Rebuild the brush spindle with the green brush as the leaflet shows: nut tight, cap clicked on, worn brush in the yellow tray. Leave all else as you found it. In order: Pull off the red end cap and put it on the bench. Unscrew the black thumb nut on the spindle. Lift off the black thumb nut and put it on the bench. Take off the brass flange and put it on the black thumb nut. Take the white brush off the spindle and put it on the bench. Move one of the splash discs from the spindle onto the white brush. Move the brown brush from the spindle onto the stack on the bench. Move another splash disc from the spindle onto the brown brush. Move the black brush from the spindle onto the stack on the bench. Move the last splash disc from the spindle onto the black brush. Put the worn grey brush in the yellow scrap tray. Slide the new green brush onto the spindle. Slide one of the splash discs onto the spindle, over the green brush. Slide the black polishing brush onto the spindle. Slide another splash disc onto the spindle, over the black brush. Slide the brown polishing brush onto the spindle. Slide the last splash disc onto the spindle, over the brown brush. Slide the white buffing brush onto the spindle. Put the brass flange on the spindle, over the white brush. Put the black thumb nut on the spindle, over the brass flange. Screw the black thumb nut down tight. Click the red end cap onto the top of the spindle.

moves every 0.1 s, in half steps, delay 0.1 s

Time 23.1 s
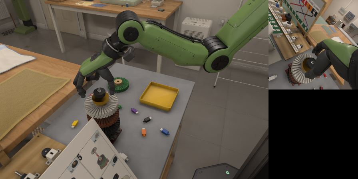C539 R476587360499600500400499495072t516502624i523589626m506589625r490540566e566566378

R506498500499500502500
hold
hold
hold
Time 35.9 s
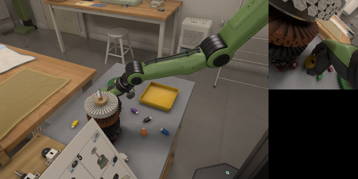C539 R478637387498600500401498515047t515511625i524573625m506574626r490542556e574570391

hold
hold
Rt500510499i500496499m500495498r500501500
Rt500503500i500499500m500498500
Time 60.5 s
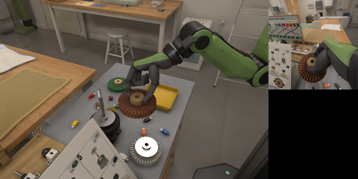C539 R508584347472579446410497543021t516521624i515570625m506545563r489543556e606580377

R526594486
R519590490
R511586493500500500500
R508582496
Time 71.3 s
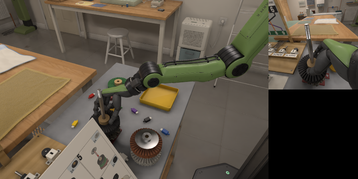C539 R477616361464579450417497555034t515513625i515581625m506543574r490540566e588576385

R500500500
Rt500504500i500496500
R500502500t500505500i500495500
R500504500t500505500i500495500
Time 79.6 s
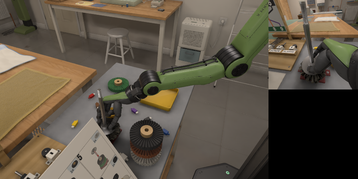C539 R477625361465579450416497555021t516520625i515569626m507543574r490540566e587576384

Rt499505500i500494500
Rt499506500i500499500
Rt499506499
Rt499505499i501493499
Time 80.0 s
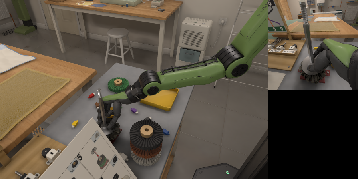C539 R478625361465579450416497555017t516524625i515568626m507543574r490540566e587576384

Rt499508498i501487497m500500498r500500498
Rt499511497i502484495m500500497r500500497
Ri502485496m500500497
Rt500512497i502487496m500500497r500500497
R500500500m500500497r500500497
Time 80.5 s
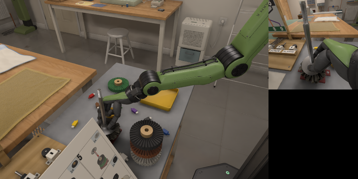C539 R477625361465579450416497555015t516524624i515565626m507543571r490540563e587576384

R500496500m500500497
R500484500t499510498i502489497m500500497r500501497
R500468500t499507499i501492498m500500497
R500444500t500505499i501493499
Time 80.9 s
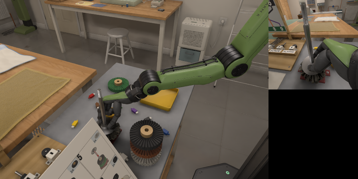C539 R477623361465579450416497555015t515524624i515565626m507544567r490541559e588576385

R501424498500502500500m499501499
R501414498m499501500
R501410498500502500500t501507499i501493498m500500501r500500501
R501408498500502500500t500508498i501491497
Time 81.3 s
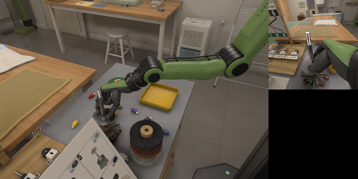C539 R477609361464579451417497556016t515524624i515566626m506544565r490542558e588576386

R501408498500502500500t500509498i501490497m500500499r500501499
R501410498500502500500t501510498i502489497m500501498r500501498
R501412498500502500500t501512498i502488497
R501422498500502500500t501513497i502487496m500501498r500501498
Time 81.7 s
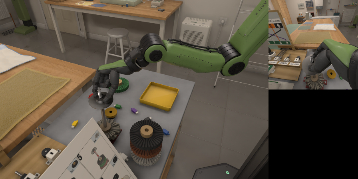C539 R477588361463579452418497558016t515524624i515565626m507544564r490542557e584575386

R501438496
R512458491
R529480485500496500500t501509498i501491498
R554506474500492500500t501506499i501494499m500500501r500499501
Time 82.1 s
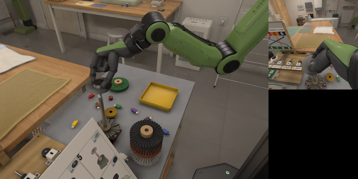C539 R478576361463579452419497558016t515524624i515565625m507545563r490543556e581574386

R574528465500488500500m500499502r500499502
R589544457500484500500m500499503
R595554453500482500500r500499502
R592560456500484500500
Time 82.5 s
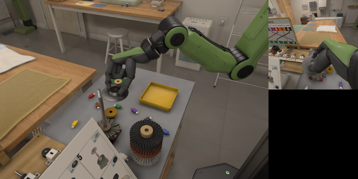C539 R493581354467579449414497551016t516524624i515566626m507544565r490542557e594578383

R582566459500486500500
R565574466498490499500
R547576476498494499500
R526574486
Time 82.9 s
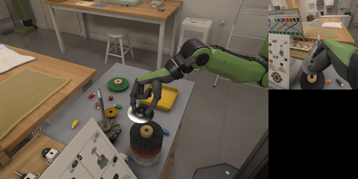C539 R512597346472579446409497542016t516524624i515566626m507544566r490541559e619581376

R511564493
R503546497
R503526499
R500510500
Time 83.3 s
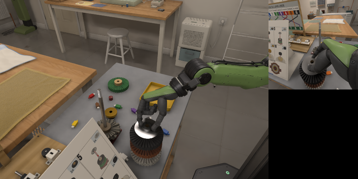C539 R514609344473579445409497541016t516524624i515566626m507544566r490541559e622580376

hold
hold
R500500500t500503499i500497499
R500498500t499500500i500500501
Rt500498500i500502500
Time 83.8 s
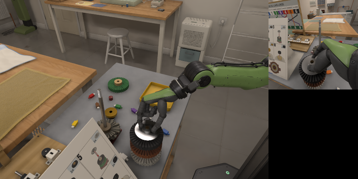C539 R514610344473579445409497541017t516523624i515566626m507544566r490541559e622580376

R500494500t500497500i500502500
R500486500t500496500i500503499
R497476501t500493500i500510499m500500502r500500502
R491470507500502500500t500491500i500512500m500498504r500499504
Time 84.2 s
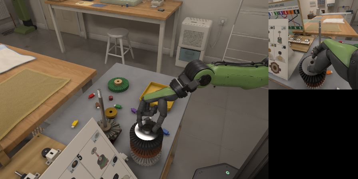C539 R514608344473579445409497541022t516520624i515569626m507544566r490541559e622580376

R483468519500504500500t500495500m500500506r500499505
R463476538500508500500i500504500m500500505r500499505
R443484558502514501500t499500500m500501504
R426494576501518498500
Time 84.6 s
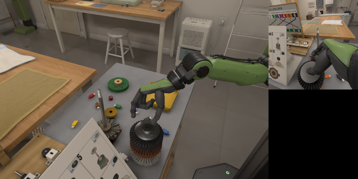C539 R508602350470579447411497545033t516513624i515580626m507544572r490540565e614581383

R417500583501520498500
R418510577502520501500
R421522561502516501500
R434540532
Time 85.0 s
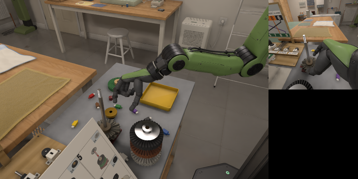C539 R493603364465580451417498556034t515513624i515580626m507544574r490540566e602579391

R446554504502500501500
R460562482500496500500
R468562472500494500500
R478564471500492500500
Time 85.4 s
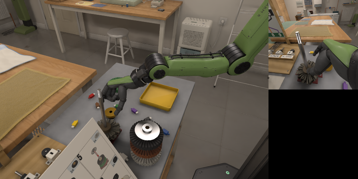C539 R481613366464580452418498558034t515513624i515580626m507544574r490540566e592577389

R485562478
R491550488500496500500
R497532497
R502516501
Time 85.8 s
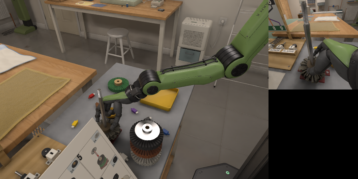C539 R477627361466580451416498554034t515513624i515580626m507544574r490540566e586576384

hold
hold
hold
R499504502t500504500i500496500
Rt500505500i500495500
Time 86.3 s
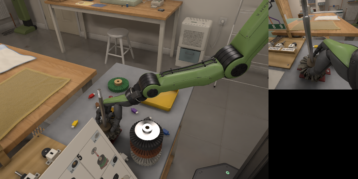C539 R478628361466580451416498554034t515513624i515580626m507544574r490540566e586576384

R498502499t500505500i500495500
Rt500505500i500495500
Rt499504500i500495500
Rt499504500i500494500
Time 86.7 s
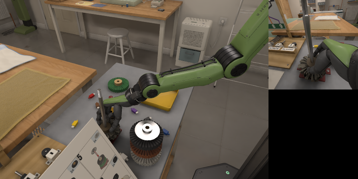C539 R477628361466580451416498554026t516518625i515574626m507544574r490540566e586576384

Rt499505500i500494500
Ri500499500
Rt499504499i500495499
Rt500509498i501490498m500500498r500500498
Rt500513497i502485496m500500497r500500497
Rm500500497
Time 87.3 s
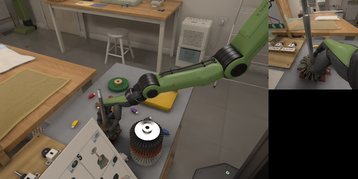C539 R477628361466580451416498554021t516521624i515570626m507544572r490540564e586576384

Rt499509499i501490498m500500497r500500497
Rt499505499i500495499m500500497r500500497
Rm500500497
R501502503t499506499i501494499m500500497r500501498
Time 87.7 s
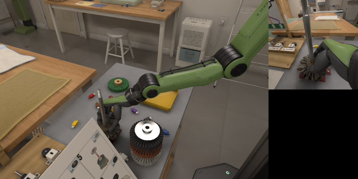C539 R477628361466580451416498554022t516520624i515570625m507544569r490540561e586576384

hold
Rt499507499r500501499
R500502500t499508499i501492499m500500498r500501498
Rt499509498i501491498
Rt499511498i501489497m500501498r500501498
R500500500t499513498i502487497m500501498
R500490500r500501499
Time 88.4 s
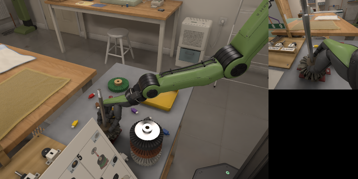C539 R477628361466580451416498554022t516520624i515570625m507545564r490542557e586576384

R500478500t499511498i502489498r500501499
R500456500t500509498i501490498
R500432500499502502500t500505499i500494499
R500416500t500506499m500500501r500499501
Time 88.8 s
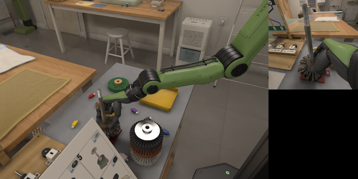C539 R477620361465580451416497555022t515520624i515570626m507545563r490543556e588576385

R500410500500502500500t500508499i500492498
R501408498t500510499i501491498
R501408498500502500500t500511498i501490498m500500499r500500499
R501408498500502500500t501513498i502489498r500501499
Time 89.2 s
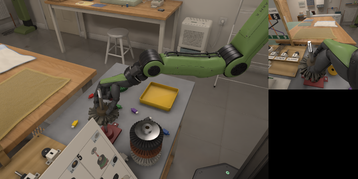C539 R477603361465580451417497556022t515520625i515569625m507545564r490542557e588576386

R501410498500502500500t501514497i502488497
R501410498500502500500
R501412498500502500500i502487497
R501422498500502500500
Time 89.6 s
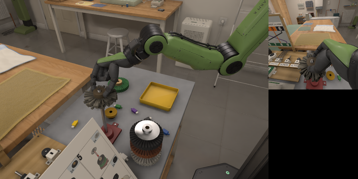C539 R477584361464580452418497557021t515521624i515569625m507545563r490543556e583575386

R501438498500502500500
R512460508500504500500
R527484525500508500500
R548506545500510500500
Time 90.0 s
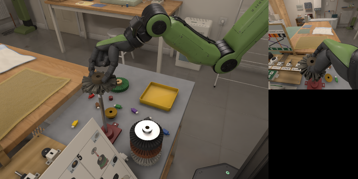C539 R480572363462580453420497560021t515521624i516570626m507545563r490543556e580573388

R565524561500514500500
R577538570500516500500
R581544576500516500500
R583548576500516500500
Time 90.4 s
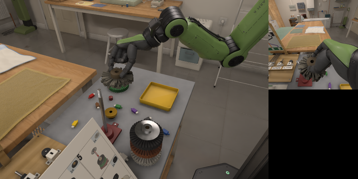C539 R493578376458580457426497568021t515521624i516570626m507545563r490543556e592575400

R583552578500512500500
R581554577500508500500
R581554577501502498500
R575552571503490499500
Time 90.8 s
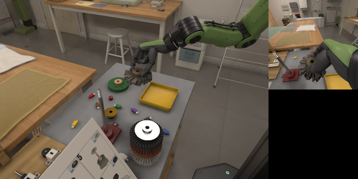C539 R510589393454580461432497573021t515521624i516570626m507545563r490543556e612569424

R563550563500476500500t502509499i501491498
R550546552500466500500t502507499i500492498
R537542541501460498500t502509499i501491498
R532544537501462498500t501511498i501490498
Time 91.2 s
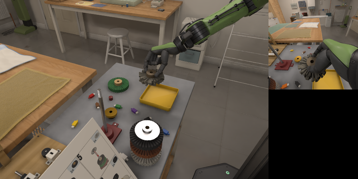C539 R524601406465580452417497556022t516520625i515569625m507545563r490543556e622541452

R535554538499466497500t500512498i501489498
R539564539498478499500t500513497i501487497
R537572534500496500500t501513497
R530576528502510501500
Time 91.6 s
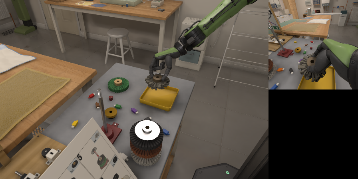C539 R531612413474580446409498541022t516521624i514569625m507545563r490543556e622536455

R523578519502516501500
R516574510500518500500
R508570503500516500500
R502556501500512500500
